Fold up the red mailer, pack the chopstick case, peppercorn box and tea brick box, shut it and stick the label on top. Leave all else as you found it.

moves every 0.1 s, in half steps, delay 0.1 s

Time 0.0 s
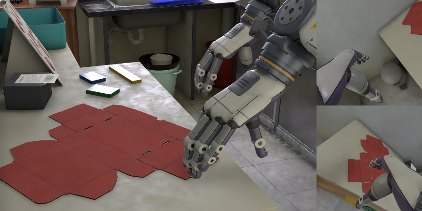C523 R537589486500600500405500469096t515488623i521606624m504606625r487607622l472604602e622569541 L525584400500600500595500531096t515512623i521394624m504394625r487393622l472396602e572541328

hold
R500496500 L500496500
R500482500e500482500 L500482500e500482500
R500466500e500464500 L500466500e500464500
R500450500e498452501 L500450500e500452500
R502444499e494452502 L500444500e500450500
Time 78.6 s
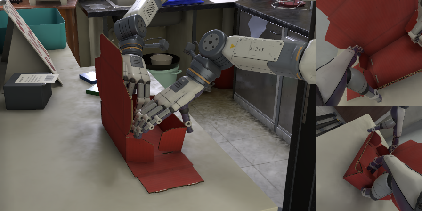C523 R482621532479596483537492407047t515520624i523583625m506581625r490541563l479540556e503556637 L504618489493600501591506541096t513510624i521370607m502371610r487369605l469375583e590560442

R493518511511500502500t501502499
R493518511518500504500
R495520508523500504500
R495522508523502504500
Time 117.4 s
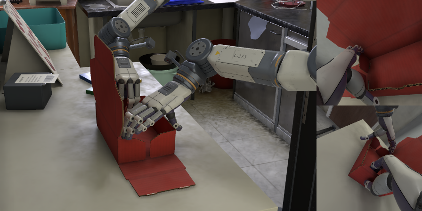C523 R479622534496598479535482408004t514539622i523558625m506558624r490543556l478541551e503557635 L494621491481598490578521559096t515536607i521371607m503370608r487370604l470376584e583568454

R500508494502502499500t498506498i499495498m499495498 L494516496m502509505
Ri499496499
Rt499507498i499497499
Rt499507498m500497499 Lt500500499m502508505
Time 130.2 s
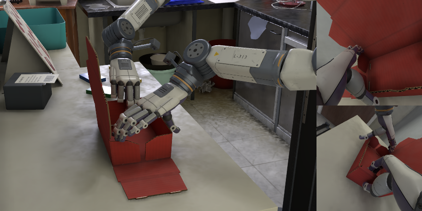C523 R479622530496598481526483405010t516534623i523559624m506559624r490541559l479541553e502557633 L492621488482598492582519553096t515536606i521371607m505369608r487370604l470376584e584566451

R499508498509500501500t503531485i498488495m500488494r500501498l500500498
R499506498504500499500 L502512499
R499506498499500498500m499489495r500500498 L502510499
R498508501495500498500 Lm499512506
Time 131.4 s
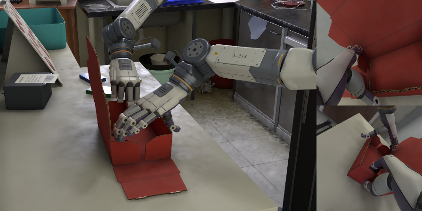C523 R479622531494599484527486405004t516537623i523556624m507556623r490543556l478541551e501557633 L492621488483598493583518553096t515536606i521371607m504369608r487370604l470376584e584566450

Rt501516494i499495499
Rt501515495 Lt500500501
Rt501514495i499496498m500495498
Rm500496498
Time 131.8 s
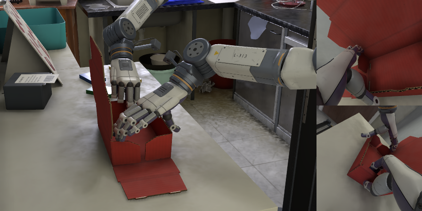C523 R479623531493598483527486405004t516537623i523556624m506556623r490544556l478541551e501557633 L492620488483598493583519553096t515536606i521371607m504371609r487370604l470376584e584566451

Rt501514495
Rt501513495i500496499 Lm499509505
R503532503 Lt500500499
R503536503
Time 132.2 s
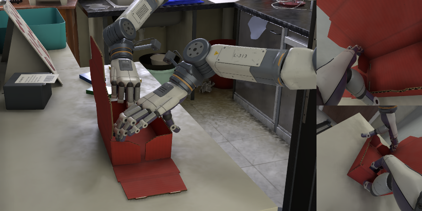C523 R479623530493598483527486405005t516537623i523556624m506556623r490544556l478541551e501557633 L492620488483598493583519553096t515536607i521371607m504371609r487370604l470376584e584566451

R504538505t501513496 Lm500508504
R504542505i499497499
R506542504 Lm500507504
Lm500507504
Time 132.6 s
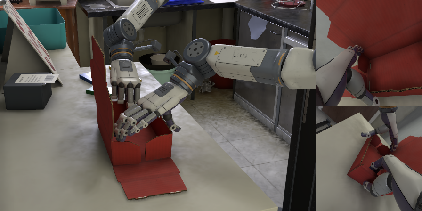C523 R479623530493598483527485405005t516536623i523556624m506556623r490544556l478541551e501557633 L492620488483598493583519553096t515536606i521371607m503371609r487370604l470376584e584566451

R505542507
hold
Lm500506503
hold
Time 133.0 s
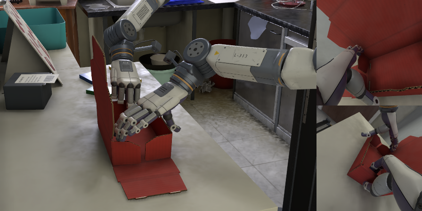C523 R479623530492598483527485405005t516535623i523555624m506556623r490544555l478541551e502557633 L492620488483598493583519553096t515536606i521371607m504371609r487370604l470376584e584566451

Lm500505503
hold
Lm501505503
hold
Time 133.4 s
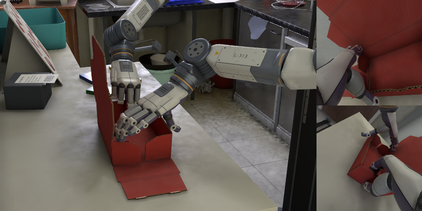C523 R479623530492598483527485405005t516535623i523555624m506556623r490544555l478541551e502557633 L492620488483598493583518553096t515536606i521371607m504371609r487370604l470376584e584566451

hold
Lm501505503
Rt501517494i500496498m500496498
Rt503527488i499491496m499491496r500499501 Lm500504503
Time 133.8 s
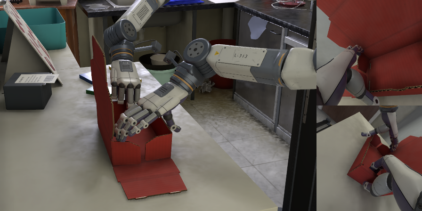C523 R479623530492598483527486405005t516535623i523555624m506556623r490544555l478541551e502557633 L492620488483598493583518553096t515536606i521371607m504371608r487370604l470376584e584566451

Rt503532485i498489495m499489494
Ri498488495m499488494
Lm501504503
Rt504532485r500499500
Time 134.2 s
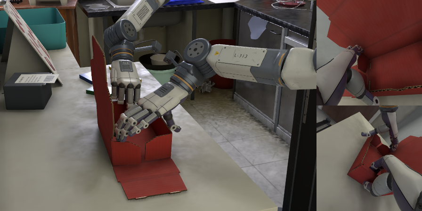C523 R479623530492598483527486405004t516536623i523555623m506555623r490544556l478541551e502557633 L492621488483598493583518553096t515536606i521371607m504370608r487370604l470376584e584566451

hold
hold
R506534504502500493500t502519493i498494497m500494497
R505526502t500502500i500499500m500499500r500500501
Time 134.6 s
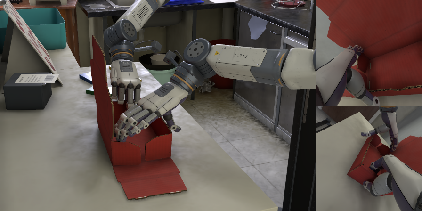C523 R479623530492598483527486405004t516536623i524555623m506555623r490544556l478541551e502557633 L492621488483598493582518554096t515536606i521371607m504370608r487370604l470376584e584566451

R504520500502502493500t500498500i500502500m500502500
R506514498500502494500t500496500i501504500m500504500
R506508498 Lm502504503
R503500497 L500512500
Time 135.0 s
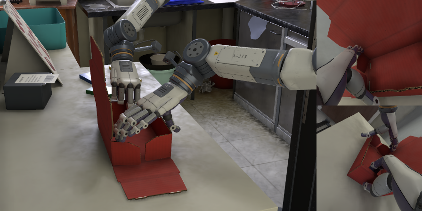C523 R479623530493598482527485405009t515532624i524556624m506557623r490544556l478541551e502557633 L492621487483598493582518554096t515536606i521371607m503370608r487370604l470376584e584566451

R500494496499500498500
R498490494
R499492496t501501499r500500499 L500510500
Lm502507503
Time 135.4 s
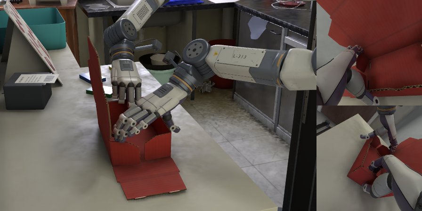C523 R480622529494598482526484405014t516530624i524559624m506559623r490544557l478541551e502557633 L492621487483598493582518554096t515536606i521371607m504368607r487370604l470376584e584566451

Rt500502499 Lm502507504
Rt500503499 Lm502508504
hold
L501510502508500497500
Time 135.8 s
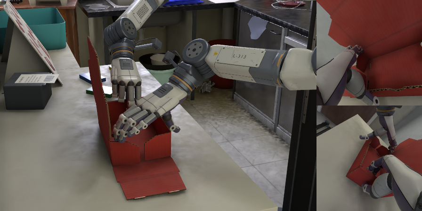C523 R480622529494598482526484405015t516530623i524559624m506559623r490544556l478541551e502557633 L492621487483598493582518554096t515536606i521371607m504368607r487370604l470376584e584566451

Rt500503499 L501508502516500503500t500500501m501508505
L501508502522500507500
Rt499503499 L501510502523500511500m501509505
L499510503525500510500m500509505e523500487
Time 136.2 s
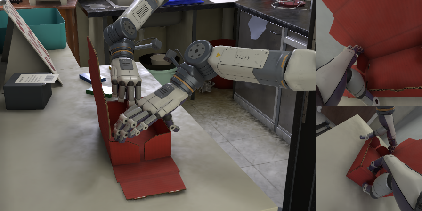C523 R480622529494598482526484405014t516530623i524559624m506559623r490544556l478541551e502557633 L492620488479598499582518555096t515536607i521371607m505368607r487370604l470376584e587566450

Rt499503499 L500510504525500510500t500500499e523500487
Rt500504499 L499510503522500507500
Rt500504499 Lm499509505
Rt500505499
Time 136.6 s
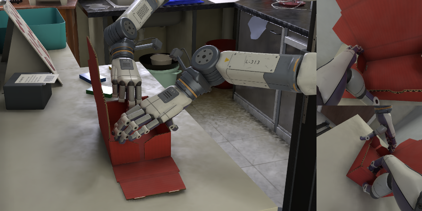C523 R480622529494598482526484405013t516531623i524559624m506559623r490544556l478541551e502557634 L491620489469594512579519558096t515536606i521371607m505369607r487370604l470376584e592566448

hold
Rt500505499 Lm498509505
R499500498t499497500i500508501m500509501r500499502l500499502 L503510501
R499496498501502502500t499487501i500517501m500517501r500498505l500499504 L504504500
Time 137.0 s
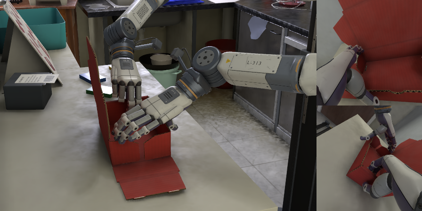C523 R480622529494598482526484405013t516532623i524559624m506559623r490544556l478541551e502557634 L491620489468594513579519558096t515536606i521371607m505369607r487370604l470376584e592567448

R500490500501504504500t499484502i500517502m500517502r500499504l500499503 L507496502m498510505
R499486503t499486501r500498506l501499505 L516486503
R500482504501504504500t500493501r500500503l501499504 L524476502m498506503
R500468504500504504500t500498500i499502500r500500502l501499504 L530470500m499501501
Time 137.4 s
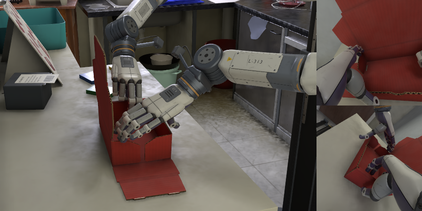C523 R480620529492598482525485404044t515517624i524576626m506577625r490542561l478540555e501556635 L492618489469594514580517558096t515536606i521371607m504376611r487370604l470376584e593566447

R499454503496502506500m500501500r500500502 L530468500m501493497
R496444501493502509500 L530468500m501492496
R498446501493500509500l500500501 L526472501
R498464501r500499501 L517482500e507488489
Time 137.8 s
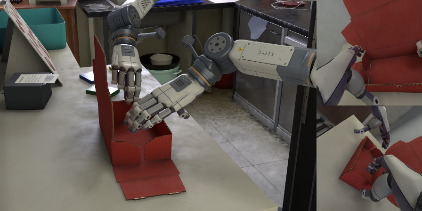C523 R479611530488597480524484404048t515515624i524578626m506578625r490541564l479539559e501553638 L498612489470594515580516558096t515536606i521371607m503373610r487370604l470376584e597564443

Rr500499501
hold
Rr500500501
hold
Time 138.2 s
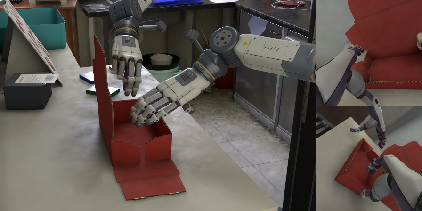C523 R479607530485597478524482405048t515515624i523578626m506578625r490540565l478539560e501551640 L501610489470594515580516558096t515536606i521371607m504370608r487370604l470376584e598563442

hold
hold
R503500501 L500498500
hold
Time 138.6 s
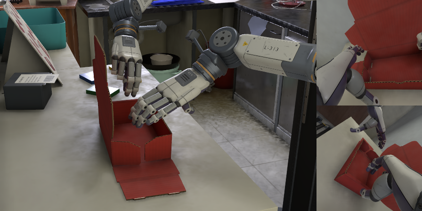C523 R479607530485597478524482405048t515515624i523578626m506578625r490540566l478539560e501551640 L501610489470594515580516558096t515536606i521371607m504370608r487370604l470376584e598563442

hold
hold
R500500500 B500500499
R500500496 L503500497500498500500 B500501497
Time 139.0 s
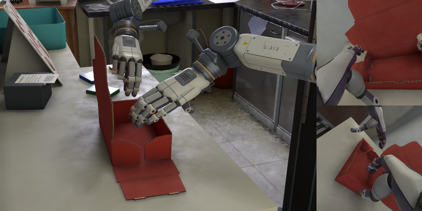C523 R479607530485597478524482405048t515515624i523578626m506578625r490540566l478539560e501551640 L500609489470594515580516558096t515536606i521371607m504370608r487370604l470376584e598563442

R502500493500498500500 L506500493500496500500 B501502494
R502500489500496500500 L509500490500494500500 B501503490
R503500484500494500500 L510502488500494500500 B500505486
R504500482500494500500 L512500487500494500500 B501506484
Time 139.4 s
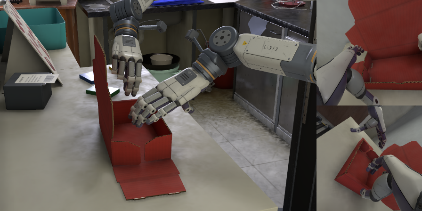C523 R479607530485597478524482405048t515515624i523578626m506578625r490540566l478539560e502552640 L500609489470594515580516559096t515536606i521371607m504370608r487370604l470376584e597563441

R505500479500492500500 L516500486500492500500 B501506482
R502502476500490500500 L515500482500492500500 B500506480
R504500475500490500500 L517500483500492500500 B501507479
R504500475500490500500 L516500481500490500500 B501507478
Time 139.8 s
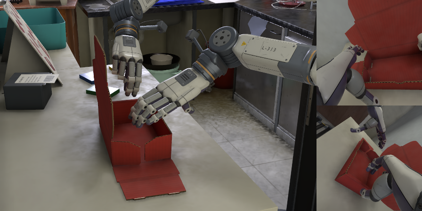C523 R479607530485597478524482405048t515515624i523578626m506578625r490540566l478539560e506553639 L500610489471594515580516558096t515536606i521371607m504370608r487370604l470376584e595563438

R502500471500490500500 L518502480500490500500 B500507478
R503500473500492500500 L518502480500490500500 B500507478
R504498475500492500500e485500478 L517500483500492500500 B501507480
R502500478500492500500 L513500484500492500500 B501507481
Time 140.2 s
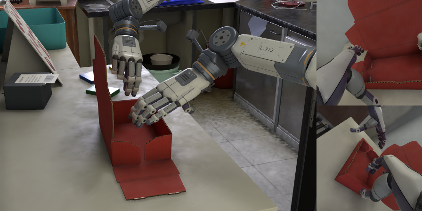C523 R479607530485597478524482405048t515515624i523578626m506578625r490540566l478539560e510554637 L500610489470594515580516558096t515536606i521371607m504370608r487370604l470376584e591563435

R501502478500492500500 L512500485500492500500e506494493 B500506483
R502502482500494500500 L510500488500494500500 B500505485
R501500487500496500500 L509498490500496500500 B500504488
R500500489500496500500 L506500493500496500500 B499503491
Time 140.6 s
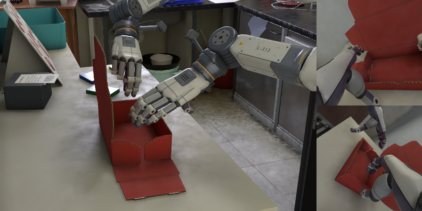C523 R479607530485597479524482404048t515515624i523578626m506578625r490540566l478539560e513555636 L500609489470594515580516558096t515536606i521371607m504370608r487370604l470376584e587562432

R500500494 L504500494 B500502495
hold
hold
R500500500
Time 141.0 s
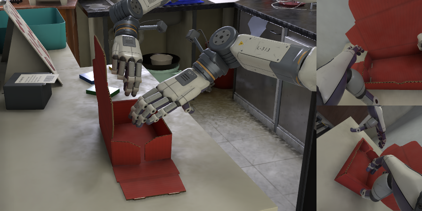C523 R479607530485597479524482404048t515515624i523578626m506578625r490540566l478539560e514555635 L501609489470594515580516558096t515536606i521371607m504370608r487370604l470376584e587562431

hold
hold
hold
hold
